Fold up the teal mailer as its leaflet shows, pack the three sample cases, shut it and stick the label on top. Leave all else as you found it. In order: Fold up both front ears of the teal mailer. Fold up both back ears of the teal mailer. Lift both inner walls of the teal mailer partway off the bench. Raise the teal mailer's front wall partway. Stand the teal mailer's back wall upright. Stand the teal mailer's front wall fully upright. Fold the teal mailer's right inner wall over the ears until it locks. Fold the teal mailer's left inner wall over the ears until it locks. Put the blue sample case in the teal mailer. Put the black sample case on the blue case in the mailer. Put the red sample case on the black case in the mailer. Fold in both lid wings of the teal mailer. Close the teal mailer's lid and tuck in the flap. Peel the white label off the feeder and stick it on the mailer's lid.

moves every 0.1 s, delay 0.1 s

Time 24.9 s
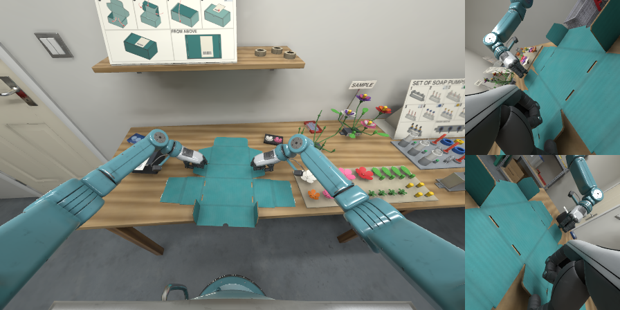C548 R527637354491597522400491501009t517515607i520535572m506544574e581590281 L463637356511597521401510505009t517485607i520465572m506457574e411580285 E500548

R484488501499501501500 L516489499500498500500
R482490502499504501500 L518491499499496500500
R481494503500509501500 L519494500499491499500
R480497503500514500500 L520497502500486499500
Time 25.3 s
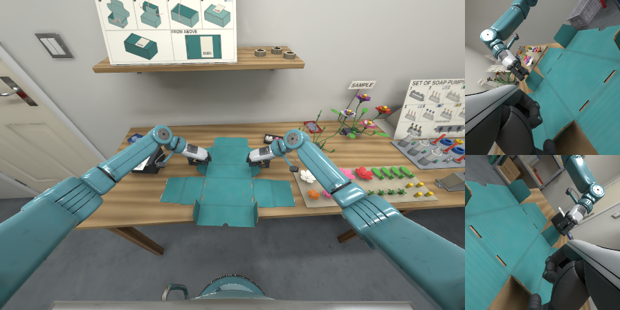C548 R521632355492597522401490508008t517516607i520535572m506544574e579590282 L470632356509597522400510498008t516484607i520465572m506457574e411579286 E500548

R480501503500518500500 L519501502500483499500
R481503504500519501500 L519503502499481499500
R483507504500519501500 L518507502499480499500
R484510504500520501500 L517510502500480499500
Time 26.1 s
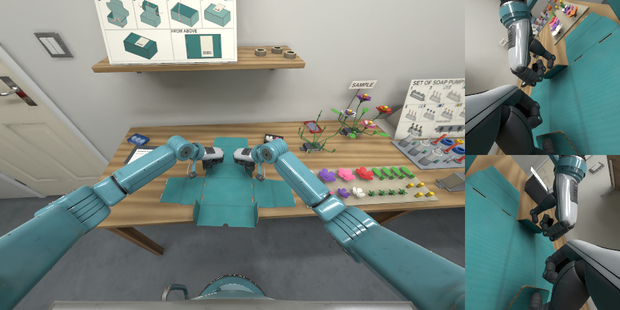C548 R509636358504597523419490558007t516517606i520535572m506544574e569597277 L482636358497597523415510448007t516483607i520465572m506457574e415586282 E500548

R493513502501518500500 L507513502501481500500
R496515503500517500500 L504515503500482500500
R499515503500515500500 L502516502500485500500
R500512502500512500500 L500512501501489500500
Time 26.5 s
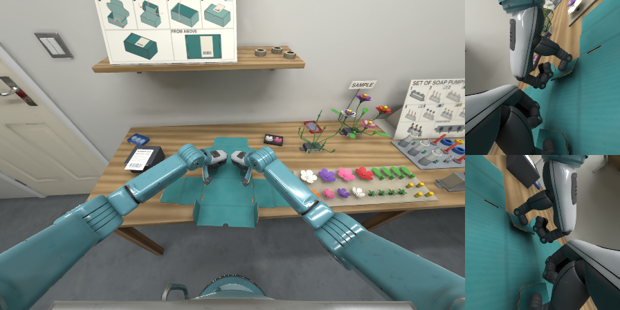C548 R507642359509597521435490576007t516517606i520535572m506544574e563600274 L484642359492597521431510429007t516483607i520465572m506457574e421591280 E500548

R500494500501500500500 L499493499501500500500
R500473498501489500500e518491510 L499473498500511500500
R501461497500483500500e528483518 L499462498500517500500
R502462496499482500500 L498463497500518500500
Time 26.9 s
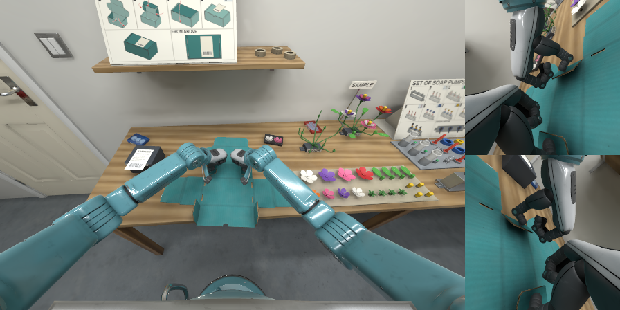C548 R507634358507597522429489570007t516517606i520535572m506544574e567597277 L483634359494597523424511436007t516483607i520465572m506457574e417588281 E500548

R507470493498481500500e522488510 L492470493499519500500
R513479488497481501500e523492504 L485478489497519499500
R521488483496481502500e527494498 L478489485495518498500
R525494480495481503500 L474495483494518498500
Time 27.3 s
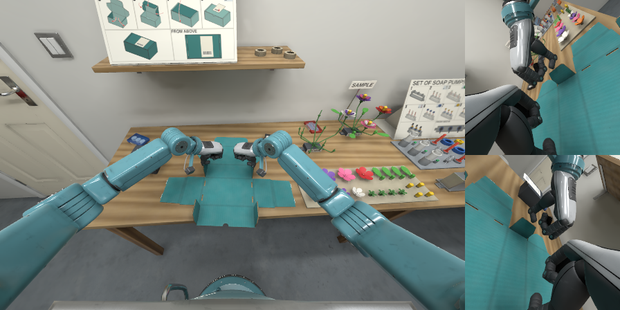C548 R512624353501598520413491549007t516517606i520535572m506544574e577593279 L478624354501598520410510457007t516483607i520465572m506457574e408581283 E500548

R527498479495481503500 L472498481495518498500
R528499479495482502500 L470499481495518498500
R532501479494484501500 L467502482494516499500
R536504479494486500500 L463505483494514500500
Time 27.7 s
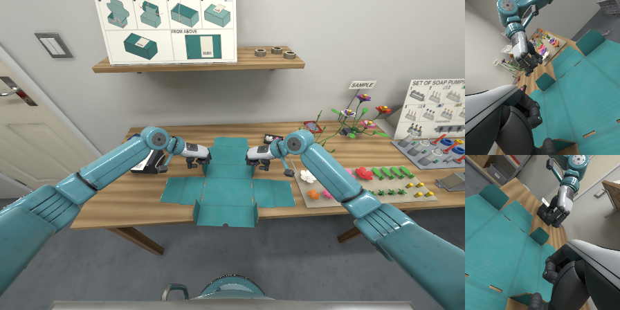C548 R524624345494599513404491527007t516517606i520535572m506544574e589591276 L466624346507599513403510480007t516483607i520465572m506457574e400578279 E500548

R540508480495489499500 L459508484495511502500
R543511481495491497500 L456511485496509503500
R544512482495491496500 L454512485496508504500e483492490
R544513482495492496500 L454512486496508504500e484491491
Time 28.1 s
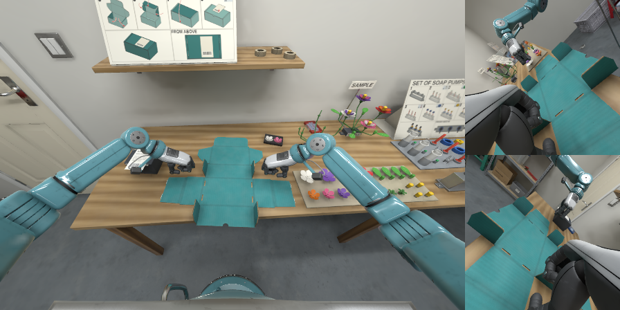C548 R541628336496600506401495513007t516517606i520535572m506544574e599589271 L448628339505600506400505493007t516483607i520465572m506457574e392576274 E500548

R544512482496492497500 L454512486496508504500
R541511483496492497500 L458512486496508504500
R526507489 L473507491497505503500
R510503496 L490503497
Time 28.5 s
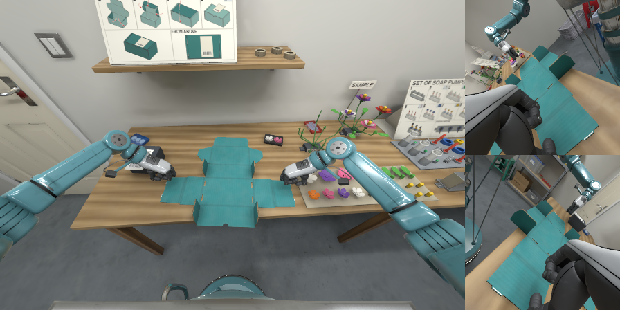C548 R557632330499600501400499503007t516517606i520535572m506544574e606586266 L432632334501600501400501503007t516483607i520465572m506457574e388574271 E500548

hold
hold
hold
R499512500500500499500 L501512499
R498523500 L501524499500500501500
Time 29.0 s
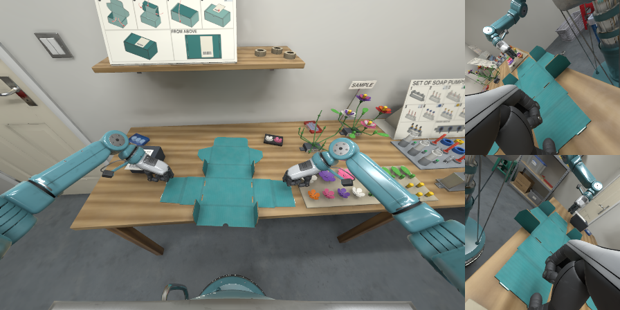C548 R557633330500600501400500503007t516517606i520535572m506544574e606586266 L432633334500600500400500504007t516483607i520465572m506457574e388574271 E500548

R498528500499500498500 L501528499
R498525500 L501524500
R498518500 L501518499500500501500
R499512500 L501513499
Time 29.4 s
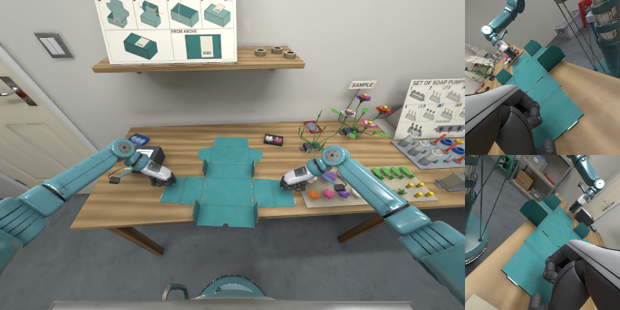C548 R557644330502600500400502503007t516517606i520535572m506544574e603589266 L432643333499600500400499504007t516483607i520465572m506457574e392578272 E500548

R500509500 L500509500
R499508500 L501508500
R498505500 L502505500
R497504500 L503503500
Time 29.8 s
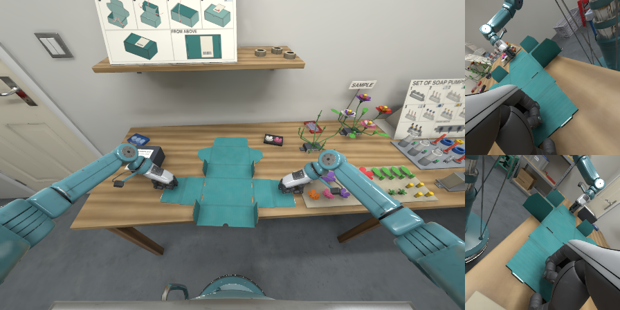C548 R556647330502600500400502503007t516517606i520535572m506544574e602590266 L432647333499600500400499503007t516483607i520465572m506457574e393579272 E500548

R497503500 L504503500500500500500
hold
R499503499500499501500
hold
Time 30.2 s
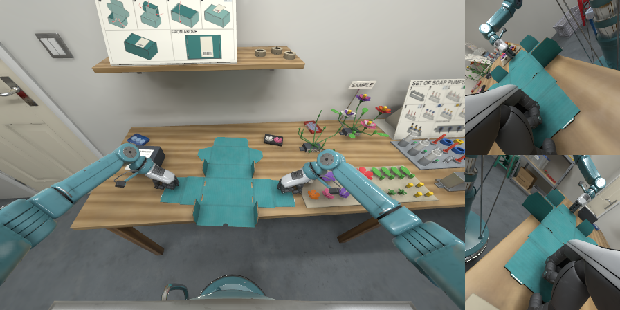C548 R556647330502600500400502503007t516517606i520535572m506544574e601590267 L433647334498600501400498503007t516483607i520465572m506457574e393579272 E500548

hold
R498503500
R497503500 L502503499
R495503499 L504502499
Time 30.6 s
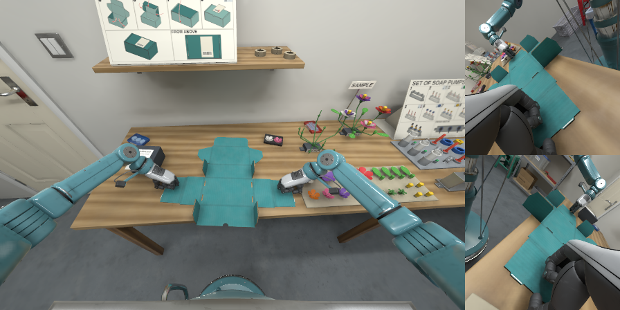C548 R555647330502600501400502503007t516517606i520535572m506544574e601590267 L433647334498600501400498503007t516483607i520465572m506457574e393579272 E500548

R495501499 L505501499
R496497499 L504496500
R496491499 L504491500
R496487500500500502500 L503487500500500498500
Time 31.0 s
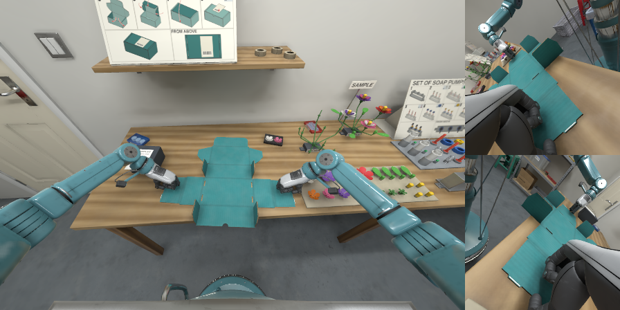C548 R554645330502600500400502503009t517516607i520535572m506544574e602590266 L434645333498600500400498503009t516484607i520465572m506457574e393579272 E500548

R496485500500500504500 L504485499500500496500
R495484500500500505500 L505484500500500494500
R494483500500500506500 L506483500500500494500
R492483500500500507500 L508483500500500494500
